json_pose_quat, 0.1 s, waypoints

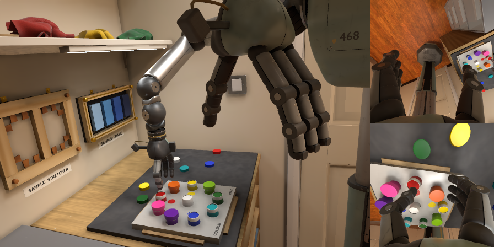R 340 -530 949, 0 1 -100, -71 -70 -1, 65, tips 0 -42 145, 23 40 146, 0 41 146, -23 40 146. L 485 -23 1264, 0 0 -100, 0 -100 0, 126, tips 0 76 145, 23 -74 147, 0 -74 147, -23 -74 147. Base. Camera 724 174 1357, -56 -79 -27, -80 60 -9
{"right": {"position": [0.340, -0.530, 0.949], "rotation": [0.004, -0.923, 0.386, 0.001], "gripper": 0.065, "thumb": [0.000, -0.042, 0.145], "index": [0.023, 0.040, 0.146], "middle": [0.000, 0.041, 0.146], "ring": [-0.023, 0.040, 0.146]}, "left": {"position": [0.485, -0.023, 1.264], "rotation": [0.001, -1.000, 0.000, 0.001], "gripper": 0.126, "thumb": [0.000, 0.076, 0.145], "index": [0.023, -0.074, 0.147], "middle": [0.000, -0.074, 0.147], "ring": [-0.023, -0.074, 0.147]}, "base": [0.000, 0.000, 0.000]}

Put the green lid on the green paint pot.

{"right": {"position": [0.377, -0.553, 0.944], "rotation": [0.006, -0.923, 0.386, 0.001], "gripper": 0.066, "thumb": [0.000, -0.043, 0.145], "index": [0.023, 0.041, 0.146], "middle": [0.000, 0.042, 0.146], "ring": [-0.023, 0.041, 0.146]}, "left": {"position": [0.485, -0.024, 1.264]}}
